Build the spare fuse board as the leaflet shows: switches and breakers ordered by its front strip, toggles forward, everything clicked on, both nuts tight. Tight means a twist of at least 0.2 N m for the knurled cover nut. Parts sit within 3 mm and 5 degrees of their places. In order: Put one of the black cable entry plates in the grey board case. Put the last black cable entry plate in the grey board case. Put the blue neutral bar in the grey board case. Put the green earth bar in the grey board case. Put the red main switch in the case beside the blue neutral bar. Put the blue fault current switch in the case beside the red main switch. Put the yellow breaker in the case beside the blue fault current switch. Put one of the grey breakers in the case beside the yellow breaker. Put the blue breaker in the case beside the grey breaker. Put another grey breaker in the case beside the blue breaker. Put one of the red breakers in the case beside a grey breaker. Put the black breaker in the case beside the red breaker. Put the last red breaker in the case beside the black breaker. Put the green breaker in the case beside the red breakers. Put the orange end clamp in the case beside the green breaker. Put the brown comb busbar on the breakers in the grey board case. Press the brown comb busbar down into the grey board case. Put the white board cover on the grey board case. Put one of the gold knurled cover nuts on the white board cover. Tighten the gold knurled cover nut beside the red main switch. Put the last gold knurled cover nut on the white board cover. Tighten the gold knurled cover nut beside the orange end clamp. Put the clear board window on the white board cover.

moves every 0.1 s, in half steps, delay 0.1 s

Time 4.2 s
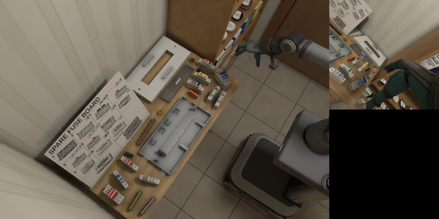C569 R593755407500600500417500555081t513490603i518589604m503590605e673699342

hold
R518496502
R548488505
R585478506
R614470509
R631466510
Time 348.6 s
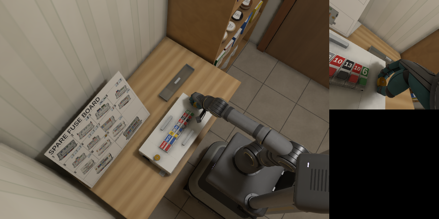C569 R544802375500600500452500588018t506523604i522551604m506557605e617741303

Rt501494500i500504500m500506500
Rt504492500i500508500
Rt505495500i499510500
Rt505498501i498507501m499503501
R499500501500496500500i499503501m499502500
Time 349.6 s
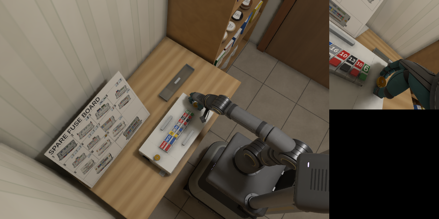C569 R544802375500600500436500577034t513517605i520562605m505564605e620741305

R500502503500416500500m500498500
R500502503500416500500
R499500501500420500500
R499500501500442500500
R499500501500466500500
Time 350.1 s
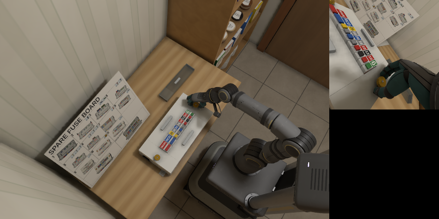C569 R544802375501600500405501531032t513517604i520562605m505562605e624740315

Rm500501500
hold
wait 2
Rt500503500i500498500m500498500
Rt500505500i500496500m500496500
Ri500496500m500496500
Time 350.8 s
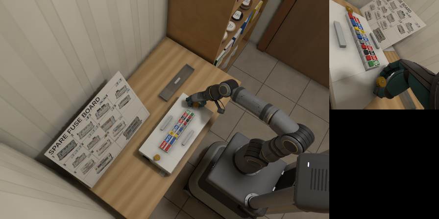C569 R544802375501600500401501517032t513517604i520562605m505562605e622740318

Rt500504500i500496500m500496500
Rt500504500i500496500m500496500
Rt500504500i500496500m500496500
Rt500499500i500496500m500496500
Ri500495500m500498500
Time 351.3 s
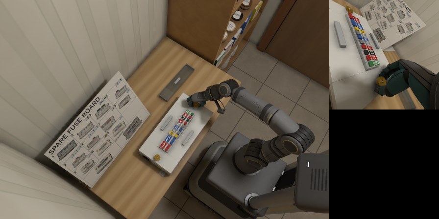C569 R544802375501600500401501517022t513522605i520556605m505556605e622740318

Rt500508498i499498499m500498499
Rt502521494i499493498m500493497
Rt504532487i498487495m500487494
Rt504533485i498485494m500486493
R499500501500502500500i497484494m499485493
R497500500500514500500
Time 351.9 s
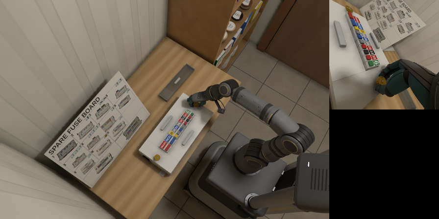C569 R544802375501600500402501517017t512524604i521554605m506554604e623740318

R497500500500528500500
R497500500500538500500t506531486m500486494
R497500503500544500500
R497500503500548500500
R497500503500548500500
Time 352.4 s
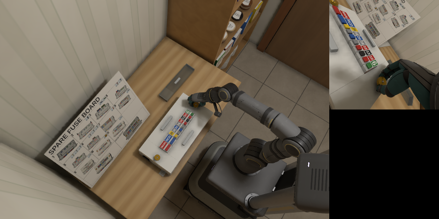C569 R544802375501600500407501536016t508525604i520553605m505554605e624740315

R497500503501550501500t510532485m500485493
R498500504501550501500
R500500503500550500500t514532486
R500500503500548500500
R500500503500548500500t517532485m497483492
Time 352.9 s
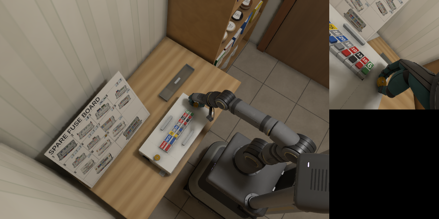C569 R544802375500600500425500567016t505525604i520551605m507555605e622741308

R500500506500548500500
R503500506500550500500
R504500507500548500500i498489496
R501500507500536500500i498488495m502484492
hold
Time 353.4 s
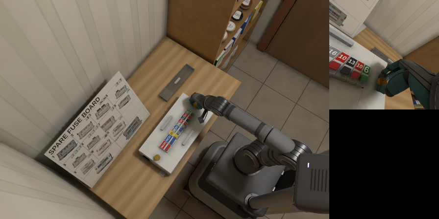C569 R544802375500600500447500585015t510525604i520551604m502555605e619741304

hold
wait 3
Rt507517495i498494498m500491497
Rt500501500i500499500m500499500
Rt500499500i500501500m500501500
R501502504t500499500i500502500m500502500
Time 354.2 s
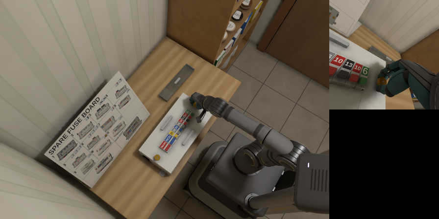C569 R544802375500600500452500588016t509524604i522550604m504555605e617741304

Rt501499500i500503500m500503500
Rt501499500i500503500m500503500
Rt502492499i499509500m500508500
Rt503489499i498512500m501508500
Rt504489500i498509501
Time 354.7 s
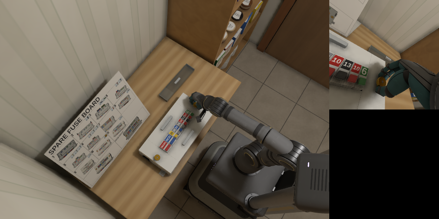C569 R544802375500600500453500588024t509521604i522555605m504559605e617741304

Rt503494500m501505500
Rt501500500m501504500
Rt500503500
Rm500499500
Ri499501500
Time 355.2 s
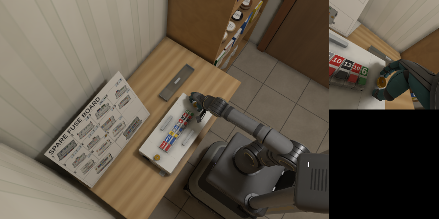C569 R544802375500600500452500588040t513513604i520564605m506567605e617741303

hold
Ri499502500
hold
Rm500499500
hold
R500486503t500504500i500496500m500495500
R500458503i501495500
R489432518500492500500m500496500
R475422544500482500500t500504500i500497500m500497500
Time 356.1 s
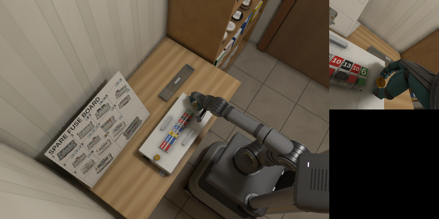C569 R544801375500600500452500588033t513516604i520562605m505562605e618741303

R459432576499474499500t501511498i499495499m500495499
R446454601499470499500t500500501i500499500m500499500
R438474616500468500500t500505499i500496499m500497499
R434492623501466501500t499497501i500501501m500501501
R434510623501466501500
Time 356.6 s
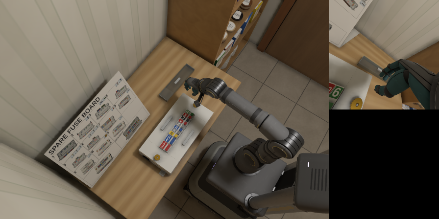C569 R535788391501600499437501578022t513522604i520557605m505557604e608738321

R435530619501466501500
R446554598503470500500i500501500
R466580566501478501500
R483580535
R494556514501494501500
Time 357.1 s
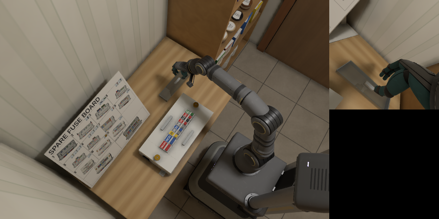C569 R525795410501600499424501565025t513520604i520558606m505558605e598742337

R498528504
hold
hold
hold
hold
